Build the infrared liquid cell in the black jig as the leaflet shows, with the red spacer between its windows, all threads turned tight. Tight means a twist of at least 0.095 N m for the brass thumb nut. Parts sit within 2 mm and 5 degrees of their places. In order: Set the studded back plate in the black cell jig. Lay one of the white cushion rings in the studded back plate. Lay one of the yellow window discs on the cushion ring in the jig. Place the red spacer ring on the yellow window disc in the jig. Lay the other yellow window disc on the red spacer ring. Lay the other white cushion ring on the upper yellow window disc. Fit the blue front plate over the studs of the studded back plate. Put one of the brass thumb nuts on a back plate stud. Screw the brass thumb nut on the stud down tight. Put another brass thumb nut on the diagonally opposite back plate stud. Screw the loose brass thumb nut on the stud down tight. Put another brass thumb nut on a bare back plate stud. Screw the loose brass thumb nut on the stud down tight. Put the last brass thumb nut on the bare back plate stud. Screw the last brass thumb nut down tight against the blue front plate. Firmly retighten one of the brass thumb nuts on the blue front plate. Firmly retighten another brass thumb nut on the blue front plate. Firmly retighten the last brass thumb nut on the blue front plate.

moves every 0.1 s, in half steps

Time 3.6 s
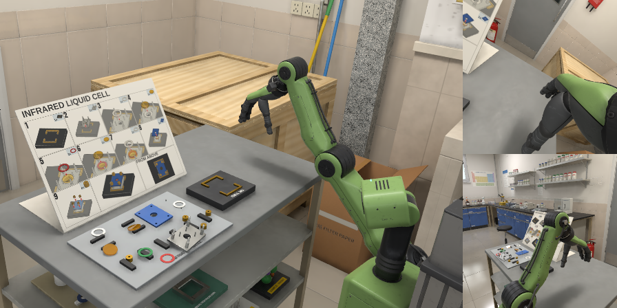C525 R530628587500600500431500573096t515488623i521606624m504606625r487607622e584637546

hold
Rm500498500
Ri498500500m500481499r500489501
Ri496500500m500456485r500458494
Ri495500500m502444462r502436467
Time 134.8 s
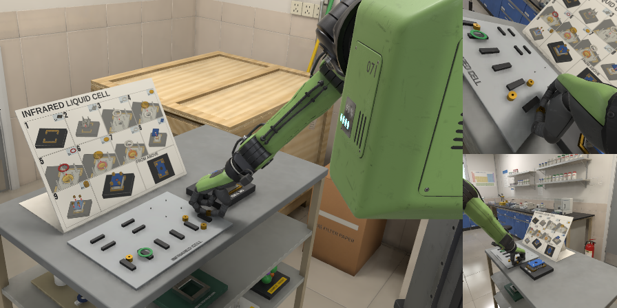C525 R498661505500600500404500527003t519533606i518559608m507544570r490541561e565555489

R500488500499500496500m500500497r500500497
R498478500497500493500
R498470500498500489500m500500497r500501497
R498470500496500487500
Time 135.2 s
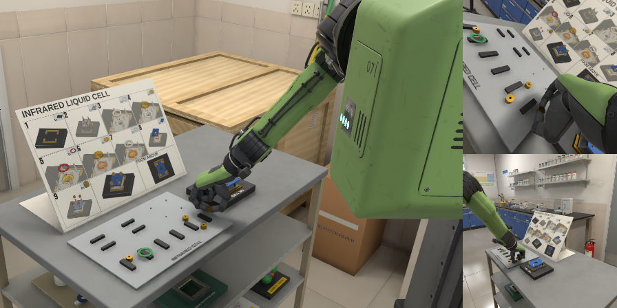C525 R498657505504600499404504527003t518534606i518559608m507544566r490541558e561548493

R498480500m500500497
R500492498m500501498r500501499
hold
hold
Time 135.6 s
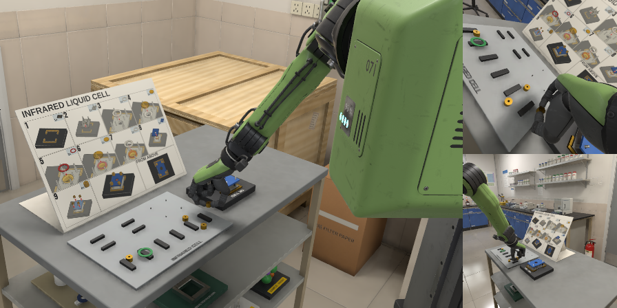C525 R498654505508600497404508527003t518534606i518559608m507545563r490542556e558543494

R500500500
R498500500500500498500
R500498510
R503492529501498496500
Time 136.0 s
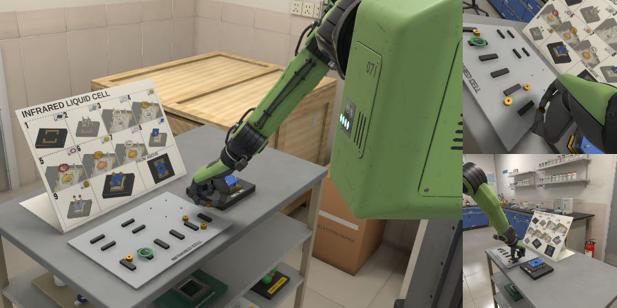C525 R498654506509600497404509527003t518534606i518559608m507545563r490542556e557543495

R505482552503496492500
R507474568506492489500
R507470578504496489500
R510468585503502492500
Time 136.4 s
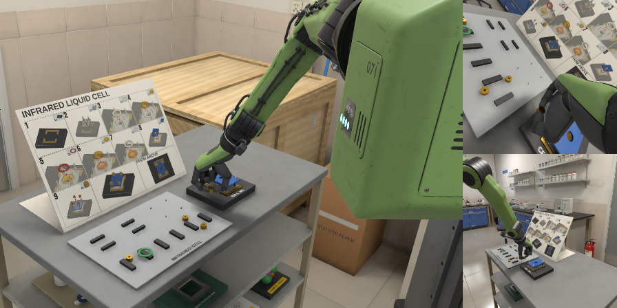C525 R500650520515599500404515524003t518534606i518559608m507545563r490542556e549536497

R510468587500510498500
R512468585499518506500
R511472577498524512500
R511476565497526516500
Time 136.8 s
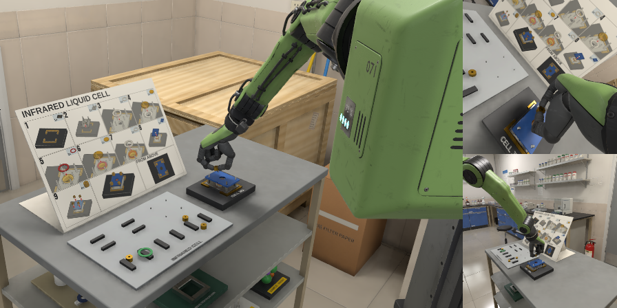C525 R502643537512599498407512534003t518534606i518559608m507545563r490542556e549536497

R509482552497522516500
R506486539498516512500
R504490525501510506500
hold
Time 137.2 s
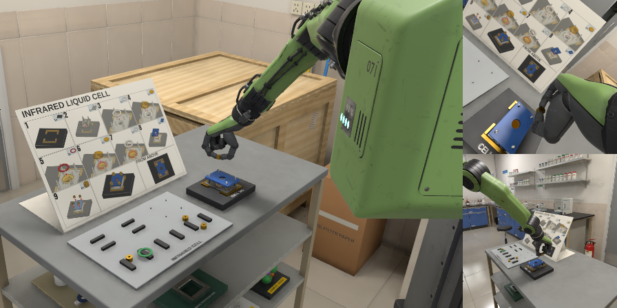C525 R503640546504600495411505546003t518534606i518559608m507545563r490542556e552540496

R500500502
hold
hold
hold
hold
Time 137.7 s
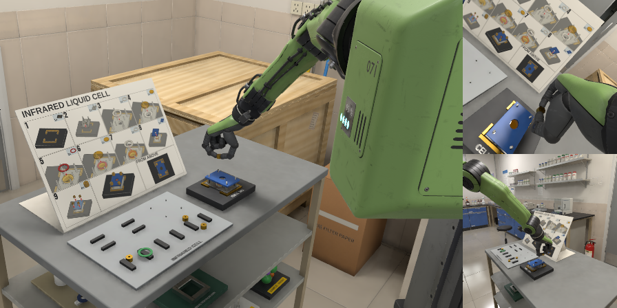C525 R503640546503600496411505546003t518534606i518559608m507545563r490542556e552540496

R500510500e502514500
R500526500e502528500
R500536500e500540500
R500534502e500536500
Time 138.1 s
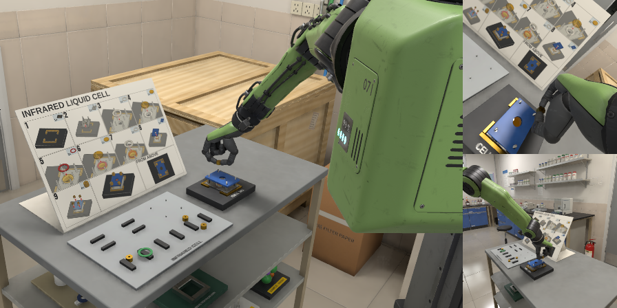C525 R503646546503600496411505546003t518534606i518559608m507545563r490542556e552545496

R500520500t499502500i501494497m500500499r500501499e500524500
R500506500500500502500
hold
R500498498500500500500
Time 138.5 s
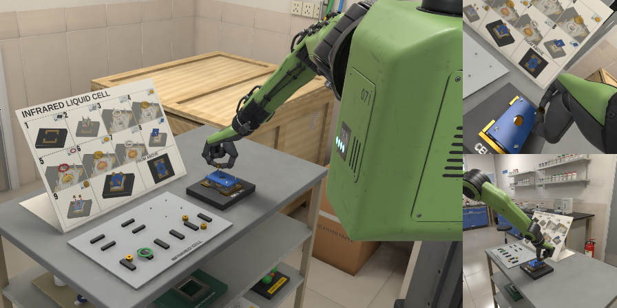C525 R503647546503600496411504546004t518533607i518558608m507545562r490543555e552548496

hold
hold
R500504500t500501499i501496498m500500501r500499501
R500506498504500503500i501497498m500500503r500499503
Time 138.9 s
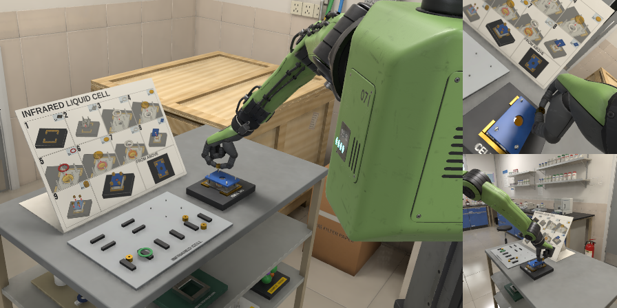C525 R503648546503600496411504546004t518533607i518558608m507545563r490543556e552548496

R500508498506500503500m500499504
R500510498506500503500r500499503
R500512498504500503500m500499502r500499502
R498510500502502502500
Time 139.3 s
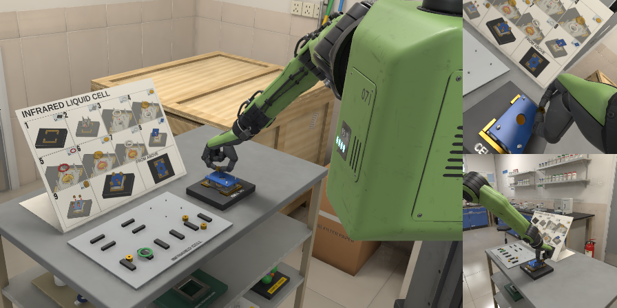C525 R503650546500600499411501546003t518533606i519559608m507544567r490542559e554550495

hold
R500502500
hold
R500502500500500500500i500497499m500500501
Rr500500501
Rt501505498i501494498
Rt501502499i501499499m500500501
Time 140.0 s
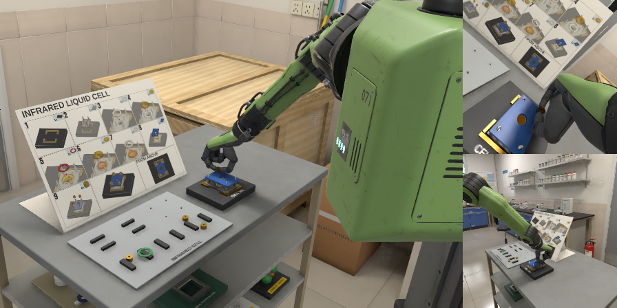C525 R503650546500600500412500547003t518533606i519559607m507543568r490541560e555551495

Rt500498500i500505500m500500502r500500502
Rt498498500i501505500m500500503
R500500500t495498500i505503500m500500503r500500503
Rt491500500i508499500
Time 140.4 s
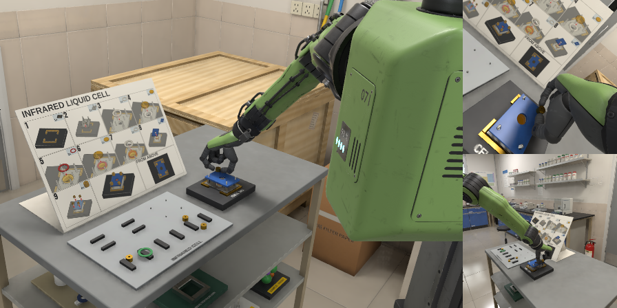C525 R503650546500600500412500547007t515531606i522563607m507543571r490541563e555551495

Rt490502500i509496500m500500502
Rt493503500i505496500r500500501
Rt499505499i501495499m500500502r500499502
Rt504507499i497493498
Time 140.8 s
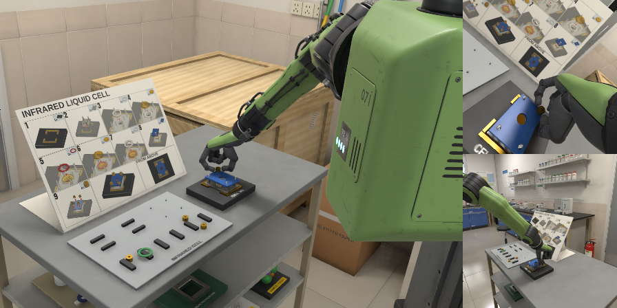C525 R503650546500600500412500547001t508535606i528558607m507543573r490541565e555551495

Rt505508499i495492498
Rt505505499
Rt505504499i496496498
Rt506503498
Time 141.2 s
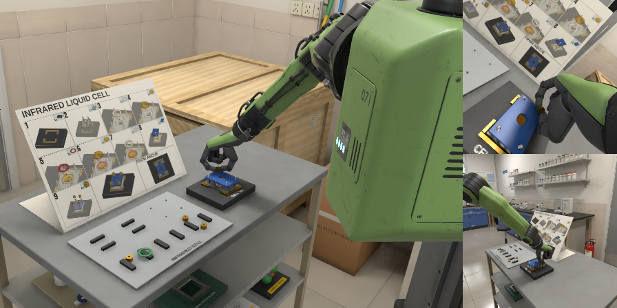C525 R503650546500600500412500547000t510536607i526556608m507543573r490540566e555551495

Rt506503498i496496497m500501501
Rt506504497i496496497
Rt507504497i496496497
Ri496495497r500500501
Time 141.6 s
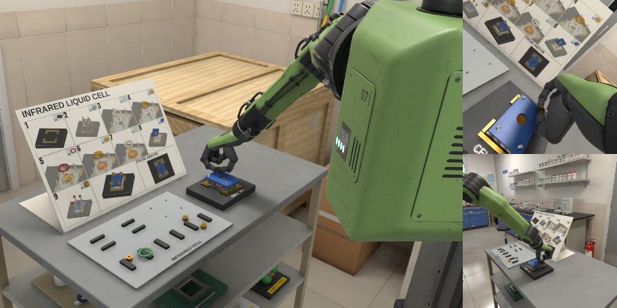C525 R503650546500600500412500547002t516534607i521558608m507544574r490540566e555551495

Rt505505497
Rt504505497
Rt501499500i499501500
Rt501497500i499504500
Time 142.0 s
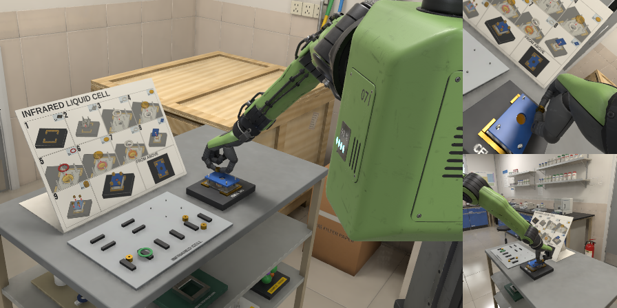C525 R503650546500600500412500547004t519533606i518559608m507544574r490540566e555551495

Rt500497500i500505500
Rt497498500i503504500
Rt492500500i507500500
Rt489502500i510497500
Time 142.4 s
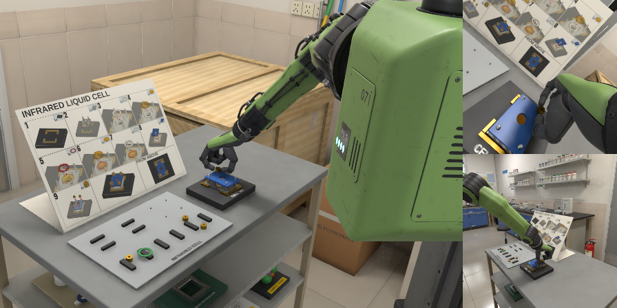C525 R503650546500600500412500547007t514531606i523563608m507544575r490540566e555551495

Rt490502500i508496500
Rt496504500i503495499
Rt501506499i498493498
Rt505508498i495492497
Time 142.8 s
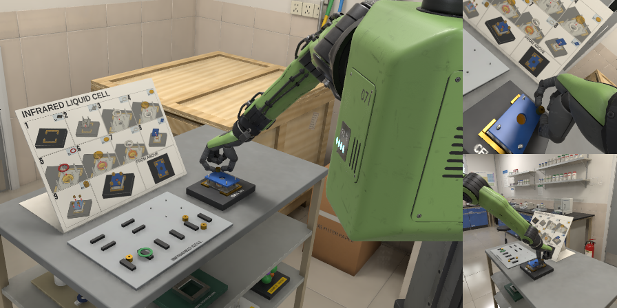C525 R503650546500600500412500547000t508536606i527556607m507544575r490540566e555551495

Rt506506499
Rt505504499
Rt505503499i497496498
Rt505503498i496496498
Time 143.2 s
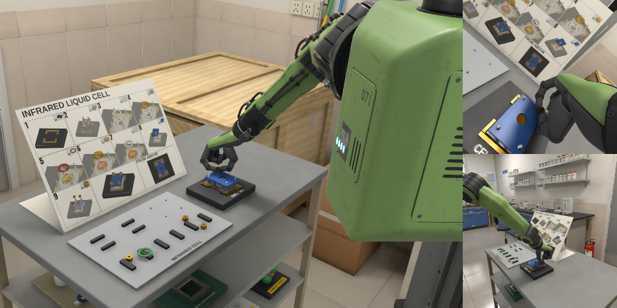C525 R503650546500600500412500547000t511536607i526556607m507544575r490540566e555551495

Rt506503497i496496497
Rt507504497i496496497
Ri496496497
Rt506505497
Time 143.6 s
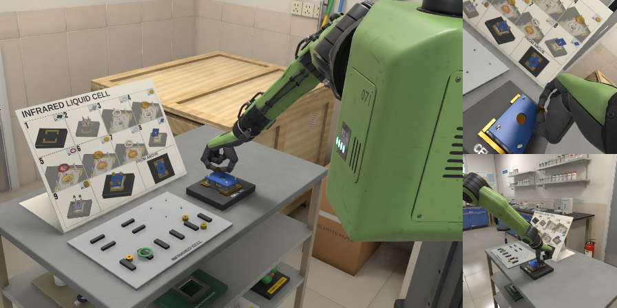C525 R503650546500600500412500547002t516534607i520558608m507544575r490540566e555551495

hold
Rt503499500i499500500
Rt502498500i499503500
Rt502497500i499505500
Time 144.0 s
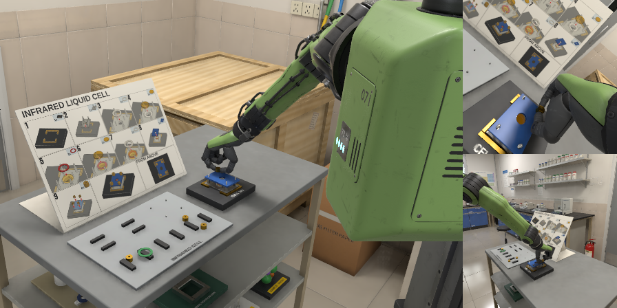C525 R503650546500600500412500547005t519532607i518560608m507544575r490540566e555551495

Rt499498499i501504499
Rt494499500i506502500
Rt489501500i509498500
Rt488502500i509496500
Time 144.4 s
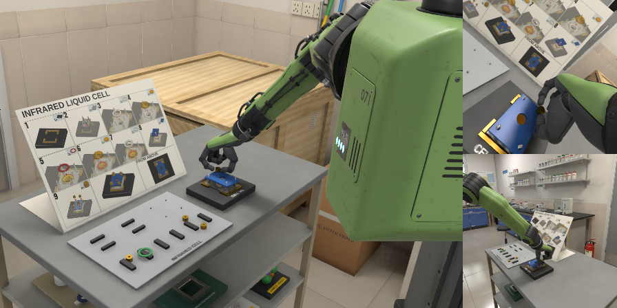C525 R503650546500600500412500547007t512531606i525562607m507544575r490540566e555551495

Rt493503500i505495500
Rt499505499i500494499
Rt504507499i496493498
Rt506508498i496493497
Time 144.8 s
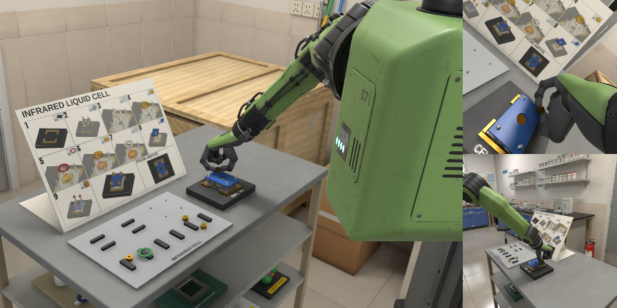C525 R503650546500600500412500547000t509537606i527556607m507544575r490540566e555551495

Rt506504499i497495498
Ri497496498
Rt505503498i496496498
Rt505503498i495496498
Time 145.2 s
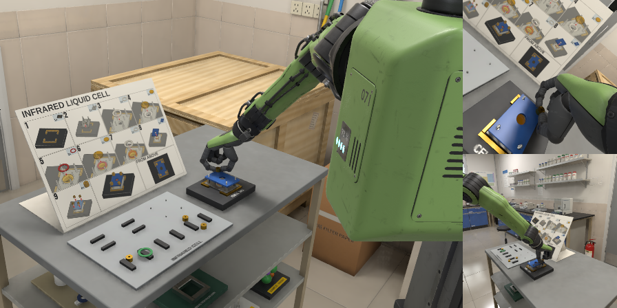C525 R503650546500600500412500547000t511535607i525556607m507544575r490540566e555551495

Rt506504498
Rt507504497i496496497
Rt507505497i497496497
hold
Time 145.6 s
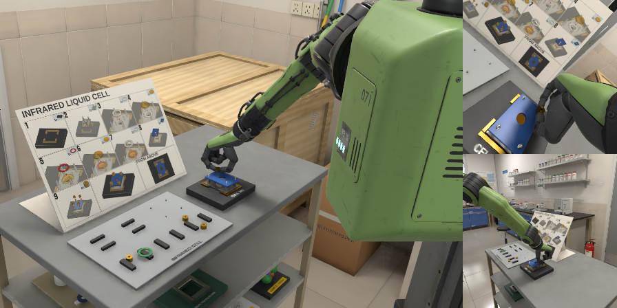C525 R503650546500600500412500547002t517534607i520558608m507544575r490540566e555551495

Ri499495497
Rt502498500i499502500
Rt502497500i499505500
Rt501497500
